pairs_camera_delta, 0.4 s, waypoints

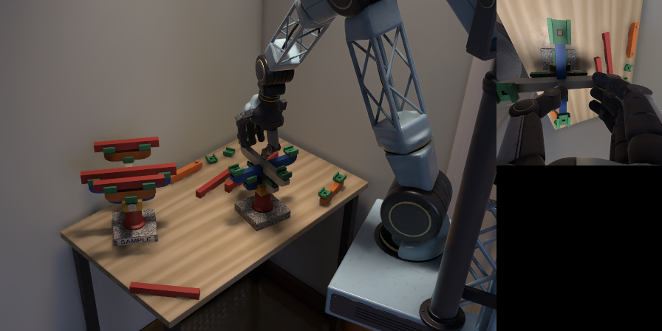R 32 -58 1865, -13 70 70, -53 -65 55, 41, tips 0 -33 176, 30 31 178, 0 31 178, -30 31 178. Camera 1226, 1 -83 -56

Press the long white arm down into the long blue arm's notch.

position x=+0 y=+9 z=+7 rotation rx=+0.0 ry=+0.0 rz=+0.0 grip=+1 thumb thumb_x=+0 thumb_y=+0 thumb_z=+0 index index_x=+0 index_y=+0 index_z=-1 middle middle_x=+0 middle_y=+0 middle_z=-1 ring ring_x=+0 ring_y=+0 ring_z=+0
